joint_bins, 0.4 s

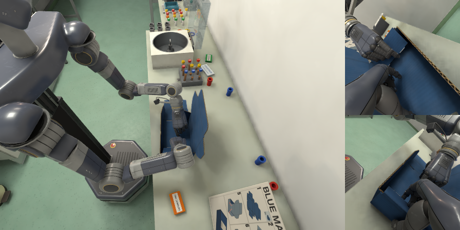R joints 15 37 -26 72 53 -102 -82, 484 -97 35, 1 -2 -100, -20 98 -2, 33, tips 15 13 124, 15 78 125, 6 43 79, -10 41 65, -21 40 59. L joints 9 28 -24 81 43 -83 -72, 506 40 19, 20 1 -98, -4 100 0, 61, tips 15 4 124, 15 -99 125, 6 -44 74, -10 -40 66, -22 -39 60. Torso joints 579. Base. Camera 487 -425 838, -2 57 -82, 100 3 0

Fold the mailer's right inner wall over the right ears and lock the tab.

128 129 128 126 128 128 128 35 129 141 127 129 115 126 128 128 124 128 128 127 128 128 127 128 125 128 118 128 138 120 160 127 128 128 128 128 128 128 128 128 128 128 128 128 128 128 128 128 128 128
